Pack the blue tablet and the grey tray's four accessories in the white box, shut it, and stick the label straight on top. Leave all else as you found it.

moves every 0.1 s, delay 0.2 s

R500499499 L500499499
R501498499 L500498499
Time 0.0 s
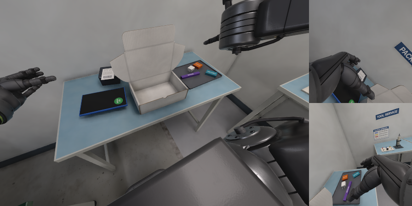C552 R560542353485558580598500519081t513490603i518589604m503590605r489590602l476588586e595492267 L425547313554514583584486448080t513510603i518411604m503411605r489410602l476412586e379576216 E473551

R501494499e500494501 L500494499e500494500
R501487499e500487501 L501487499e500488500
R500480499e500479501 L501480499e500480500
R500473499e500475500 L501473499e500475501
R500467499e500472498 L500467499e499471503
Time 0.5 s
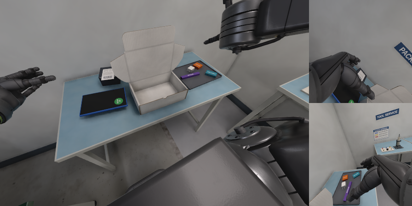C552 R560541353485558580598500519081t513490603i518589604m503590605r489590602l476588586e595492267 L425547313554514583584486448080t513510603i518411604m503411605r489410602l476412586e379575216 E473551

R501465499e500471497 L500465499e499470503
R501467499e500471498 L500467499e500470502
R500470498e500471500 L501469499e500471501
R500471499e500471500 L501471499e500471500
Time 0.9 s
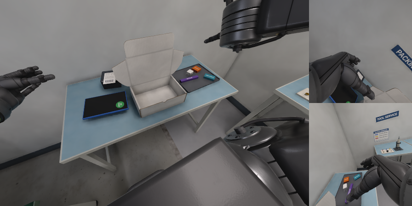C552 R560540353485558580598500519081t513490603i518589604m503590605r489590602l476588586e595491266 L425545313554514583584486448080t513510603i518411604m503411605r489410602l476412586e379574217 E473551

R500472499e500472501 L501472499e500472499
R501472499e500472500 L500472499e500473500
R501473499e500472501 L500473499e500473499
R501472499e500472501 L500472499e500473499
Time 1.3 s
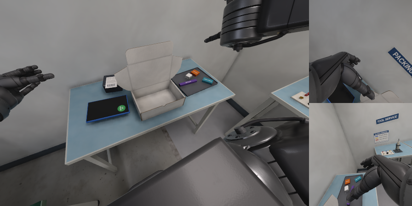C552 R560540353485558580598500519081t513490603i518589604m503590605r489590602l476588586e595491266 L425545313554514583584486448080t513510603i518411604m503411605r489410602l476412586e379574217 E473551

R500470499e500471500 L501471499e500472500
R500471499e500471500 L501471499e500472500
R500472498e500471501 L501472499e500472500
R500472498e500471501 L501471498e500472500
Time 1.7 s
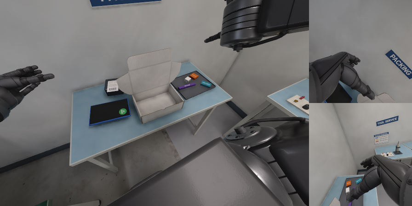C552 R560540353485558580598500519081t513490603i518589604m503590605r489590602l476588586e595491266 L425545313554514583584486448080t513510603i518411604m503411605r489410602l476412586e379574217 E473551

R501472499e500471501 L500471498e500472499
R501471499e500471501 L500471499e500472499
R501474499e500471502 L500474499e500472498
R500479499e500473504 L501479499e501476497
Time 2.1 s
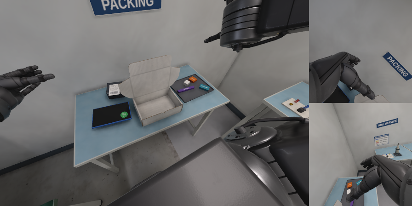C552 R560540353485558580598500519081t513490603i518589604m503590605r489590602l476588586e595491266 L425545313554514583584486448080t513510603i518411604m503411605r489410602l476412586e379574217 E473551

R500486499e500481503 L501486499e501483497
hold
hold
hold
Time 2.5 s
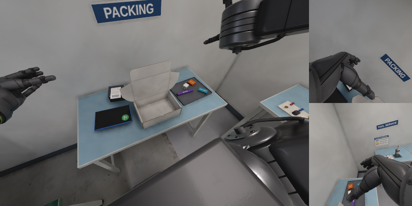C552 R560542353485558580598500519081t513490603i518589604m503590605r489590602l476588586e595492267 L425547313554514583584486448080t513510603i518411604m503411605r489410602l476412586e379576216 E473551

hold
B501497500
B504489498
B509477497
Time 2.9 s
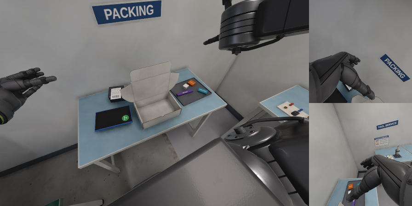C552 R560542353485558580598500519081t513490603i518589604m503590605r489590602l476588586e595492267 L425547313554514583584486448080t513510603i518411604m503411605r489410602l476412586e379576216 E473551

B513465495
B516455494
B519448493
B521443493
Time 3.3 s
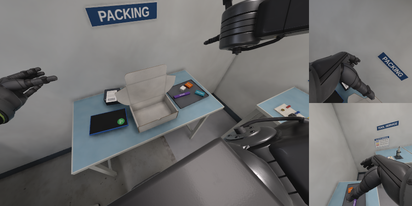C551 R560541354485558580598500519081t513490603i518589604m503590605r489590602l476588586e597493268 L426547314554514583584486448080t513510603i518411604m503411605r489410602l476412586e380576218 E473551

B521442492
B521443492
B520446492
B517452494
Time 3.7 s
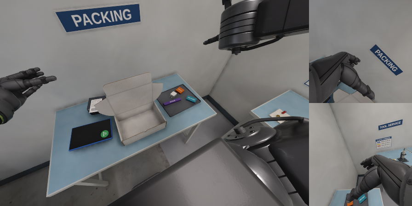C552 R560542353485558580598500519081t513490603i518589604m503590605r489590602l476588586e595492266 L425547313554515583584486448080t513510603i518411604m503411605r489410602l476412586e379576216 E473551

B514460495
B511471496
B507483497
hold
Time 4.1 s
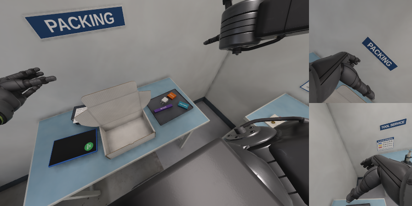C552 R559542353484558580598501519081t513490603i518589604m503590605r489590602l476588586e593492265 L424547313554515583584486448080t513510603i518411604m503411605r489410602l476412586e377576214 E473551

R496497495
hold
hold
hold
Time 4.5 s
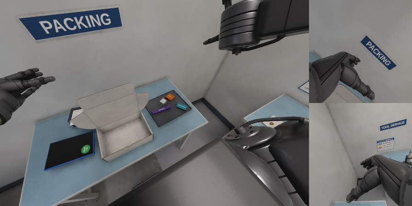C552 R559541353485558580598500519081t513490603i518589604m503590605r489590602l476588586e595492266 L424547313554514583584486448080t513510603i518411604m503411605r489410602l476412586e379576215 E473551

hold
hold
hold
hold
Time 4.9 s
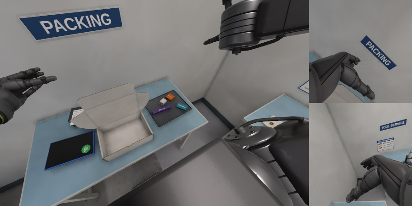C552 R560542353485558580598500519081t513490603i518589604m503590605r489590602l476588586e595492266 L425547313554515583584486448080t513510603i518411604m503411605r489410602l476412586e379576216 E473551

hold
hold
hold
E504501
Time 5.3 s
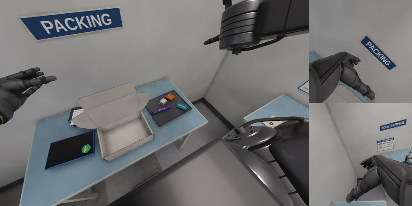C552 R560542353485558580598500519081t513490603i518589604m503590605r489590602l476588586e595492267 L425547313554514583584486448080t513510603i518411604m503411605r489410602l476412586e379576216 E473551

E524505
E554511
E584518
E600521
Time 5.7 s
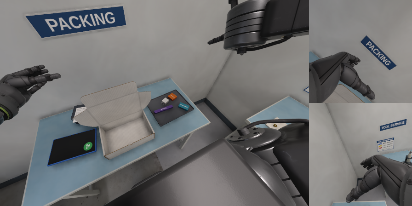C552 R566541350489558581599500514081t513490603i518589604m503590605r489590602l476588586e597492262 L429547317558514580581486444080t513510603i518411604m503411605r489410602l476412586e378576222 E476552

E595520
E569514
hold
hold
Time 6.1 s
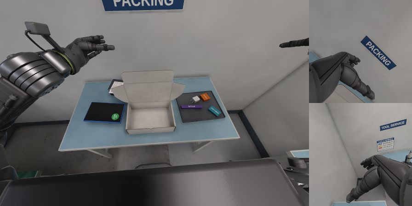C557 R607540317521558579597500474081t513490603i518589604m503590605r489590602l476588586e601491224 L468545340585514551553486416080t513510603i518411604m503411605r489410602l476412586e384574272 E499557

hold
hold
hold
hold
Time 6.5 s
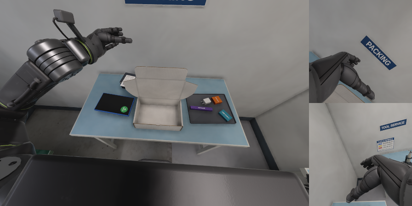C558 R614540307528558577594500466081t513490603i518589604m503590605r489590602l476588586e600490215 L477545343589514544546486412080t513510603i518411604m503411605r489410602l476412586e388574282 E504558

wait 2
L500501499501500502500
L499504499502501505500e500502498
L499508499503502509500e500504497
L498512500504502513500e500507496
L497516500505503518500e501508496
L496520501506504522500e500511494
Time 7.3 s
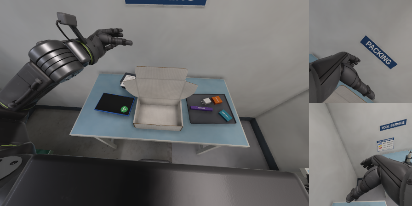C558 R614540307528558577594500466081t513490603i518589604m503590605r489590602l476588586e600490215 L477547343588519543545491411080t513510603i518411604m503411605r489410602l476412586e388574282 E504558

L495524500507505527500e500512493
L493529500508506531500e500513491
L491533500509508535500e500514489
L489537500510509538500e500515487
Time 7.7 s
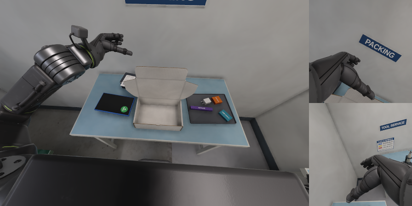C558 R614540307528558577594500466081t513490603i518589604m503590605r489590602l476588586e600490215 L476554343583537541541508409080t513510603i518411604m503411605r489410602l476412586e388577280 E504558

L487541499511511542500e500516485
L485544498511513545500e500517483
L482547497511515548500e500517481
L479549496510517551500e500518480
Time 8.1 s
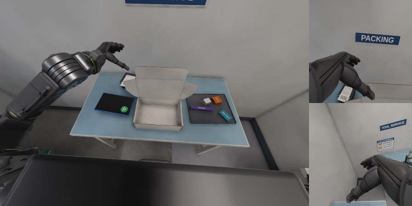C558 R614540307528558577594500466081t513490603i518589604m503590605r489590602l476588586e600490215 L471569343562568539520535408080t513510603i518411604m503411605r489410602l476412586e388583275 E504558

L476550494510519553500e500517478
L473551493510522555500e500517476
L470551491509524556500e500516474
L468551490509526557500e500515473
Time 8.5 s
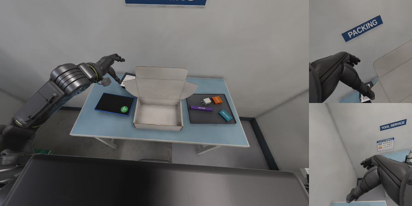C558 R614540307528558577594500466081t513490603i518589604m503590605r489590602l476588586e600490215 L464583342531587539485546412080t513510603i518411604m503411605r489410602l476412586e388587270 E504558

L466549488508529558500e500513472
L465548487506531558500e500511471
L465545485505533557500e500510470
L465543484504535556500e500508469
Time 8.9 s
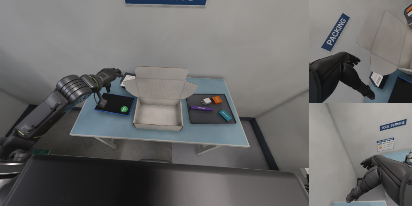C558 R614540307528558577594500466081t513490603i518589604m503590605r489590602l476588586e600490215 L451601340483586548432524431080t513510603i518411604m503411605r489410602l476412586e388593259 E504558

L466540483503536555500e500507469
L467537482502537553500e500504470
L469534481500538551500e500503470
L472532481499539549500e500501471
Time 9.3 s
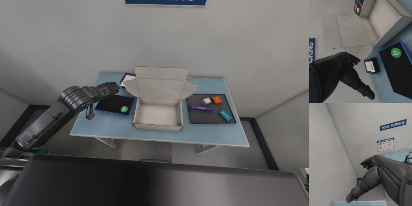C558 R614540307528558577594500466081t513490603i518589604m503590605r489590602l476588586e600490215 L439614335458565563410477463080t513510603i518411604m503411605r489410602l476412586e387595249 E504558

L474530480498539546500e500500472
L477528480497539543500e500499473
L480526480496538540500e500498474
L482523480495536536500e500497476
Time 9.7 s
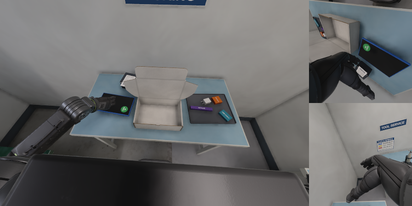C558 R614540307528558577594500466081t513490603i518589604m503590605r489590602l476588586e600490215 L432622331459546579422438496080t513510603i518411604m503411605r489410602l476412586e387595242 E504558

L484521480495534533500e500496478
L486519481495532529500e500495480
L488517482495530526500e500495482
L490516483494527522500e500495484
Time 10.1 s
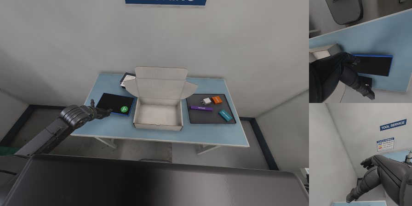C558 R614540307528558577594500466081t513490603i518589604m503590605r489590602l476588586e600490215 L427629325477537590456414524080t513510603i518411604m503411605r489410602l476412586e387594234 E504558

L492514485495523519500e500496487
L494511487496519515500e500497489
L495509489497515512500e500497491
L496506492497511509500e500498494
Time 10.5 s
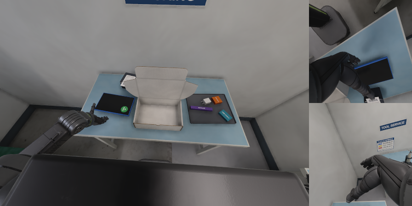C558 R614540307528558577594500466081t513490603i518589604m503590605r489590602l476588586e600490215 L424635320496538592489408538080t513510603i518411604m503411605r489410602l476412586e387592227 E504558

L498504494498507506500e500499496
L499502497499504503500e500500498
hold
hold
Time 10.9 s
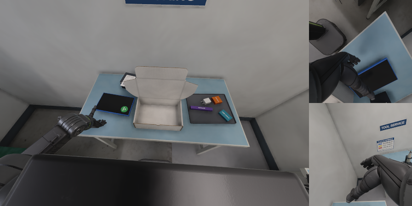C558 R614540307528558577594500466081t513490603i518589604m503590605r489590602l476588586e600490215 L423637318502541591500409541080t513510603i518411604m503411605r489410602l476412586e386592226 E504558

hold
L501500500m500501500r500501500
L503507503t500494501i500506501m500506500r500506500l500504502
L506515506t500489501i500511501m500512500r500512500l500509504
L510526511t500488501i500513501m500512500r500512500
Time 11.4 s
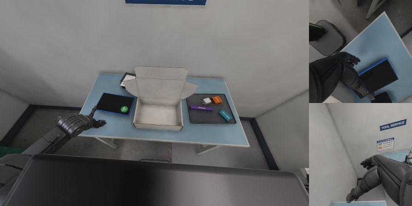C558 R614539307528558577594500466081t513490603i518589604m503590605r489590602l476588586e600490215 L423637318503541591501409541080t513510603i518411604m503411605r489411602l476412586e387592226 E504558

L513536515t500491500i500508500m500507500r500506500e519527513
L516541517t500489500i500505500m500502500r500505500l501505502e524531514
L517541517t500499500i500500499m500502500r500502500e526531514
L515535514t500494500i500502500m500502500r500504500l500504502
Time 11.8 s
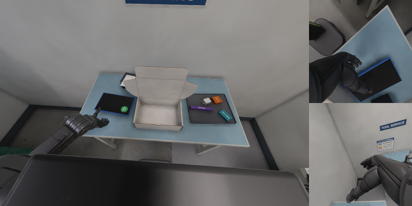C558 R614539307528558577594500466081t513490603i518589604m503590605r489590602l476588586e600490215 L426645322502540591501409540060t513497605i518425606m503423605r490423602l476421590e392599230 E504558

L512528511t501481498i500510500m500507500
L507517507t499500500i500502500m500501500
Lt500505500m500501500
hold
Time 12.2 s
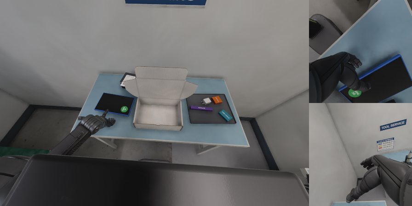C558 R614540307528558577594500466081t513490603i518589604m503590605r489590602l476588586e600490215 L431656326503540591501409540042t513484604i518431605m503427605r490427602l477425592e398606233 E504558

Lt500505500
hold
hold
hold
hold
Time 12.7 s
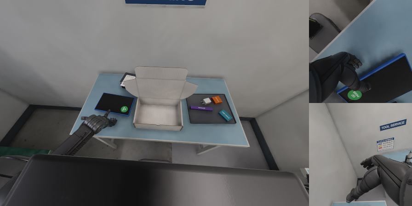C558 R614540307528558577594500466081t513490603i518589604m503590605r489590602l476588586e600490215 L431658327503541591501409541054t513494605i518428605m503427605r490427602l477426592e398607233 E504558

hold
L500499499
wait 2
L500503506t500496500i500506500m500505500r500505500l500504500
L501505513
L501507518t500496500m500505500r500505500
L501506518t500496500i500505500m500505500r500505500l500503499
L501505517t500496500i500505500m500505500r500505500l500504500
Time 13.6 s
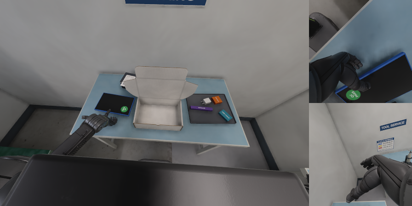C558 R614540307528558577594500466081t513490603i518589604m503590605r489590602l476588586e600490215 L431659330503541591501409541045t513490605i518433605m503431605r490432602l477430592e399608236 E504558

L500504516t500496500i500505500m500505500r500505500l500504500
L500503513t500496500i500505500m500505500r500505500l500505500
L500503510t500496500i500504500m500505500r500505500l500505500
L500502507t500495500i500504500m500505500r500505500l500505500e505504505
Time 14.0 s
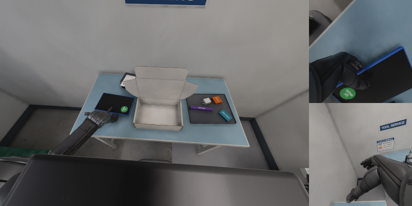C558 R614540307528558577594500466081t513490603i518589604m503590605r489590602l476588586e600490215 L431661335503541591501409541035t513486605i518439605m503438605r490438602l477435592e401610240 E504558

L500501503t500495500i500504500m500505500r500505500l500505500
Lt500495500i500504500m500505500r500505500l500505500
Lt500495500i500504500m500505500r500505500l500505500
Lt500494499i500504500m500506499r500505500l500505500
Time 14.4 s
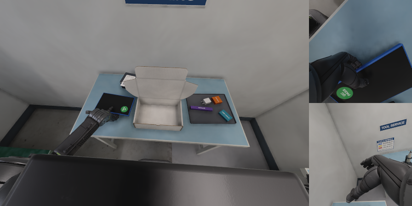C558 R614540307528558577594500466081t513490603i518589604m503590605r489590602l476588586e600490215 L432661337503541591501409541025t513480605i518444605m504442606r490444602l477441592e402610242 E504558

Lt500495500i500504500m500507499r500505500l500505500
Lt500495500i500505500m500507499r500506500l500506500
Lt500501500i500505500r500507499l500506500
Li500505500m500506499r500507499l501501500
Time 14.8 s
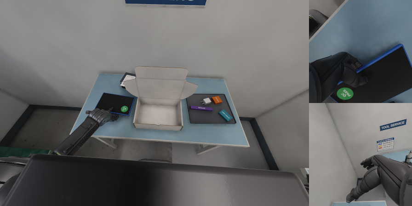C558 R614540307528558577594500466081t513490603i518589604m503590605r489590602l476588586e600490215 L432661337503541591501409541016t513476605i518449605m503446606r489448603l476447592e402611242 E504558

L500498501500500500500i500505500m500506500r500507499
L500493501497500501500i500505500m500505500r500507499
L500487502493500502500m500506500r500504499e492493516
L500482503490501503500i500500499m500507499r501501499e487488525
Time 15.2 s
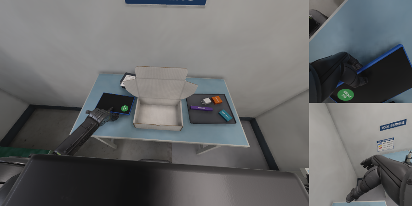C558 R614540307528558577594500466081t513490603i518589604m503590605r489590602l476588586e600490215 L432661337503541591502409541013t513478605i518454606m503451606r489453603l477448592e402611242 E504558

L501479504488501504500t501489498i500505498m500503498r501503499l500501500e484484531
L501478505487501504500t502474491i499513494m500505496r501504498e485482535
L501477506487501504500t504463482i498521490m501509494r501506497l500502499e486480538
L502477507487501504500t505463480i497523488m501511494r501508496l500503499e483472544
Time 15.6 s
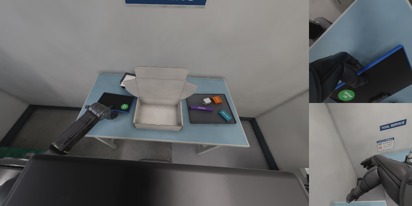C558 R614540307528558577594500466081t513490603i518589604m503590605r489590602l476588586e600490215 L432656338502552585506415552008t513475604i518455605m503454605r489454603l477449592e398606250 E504558

L503477508486501504500i497524487m501512493e479459553
L502478509486501504500t505464480l500501500e479448558
L500479510486501505500i497524487m501512494r501507497e484443558
L499480510486500505500m501511495l500501500e491445554
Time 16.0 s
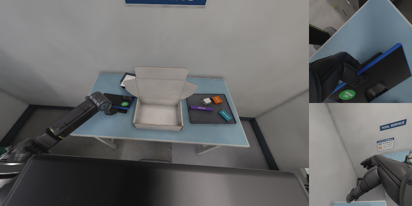C558 R614540307528558577594500466081t513490603i518589604m503590605r489590602l476588586e600490215 L433650341501562578510422562005t513474604i518456605m504455605r489455602l477451591e394600261 E504558

L499480511486500504500e498447551
L500480512486500504500e504449548
L499478513487500504500e508450544
L499470510490500504500e506451534
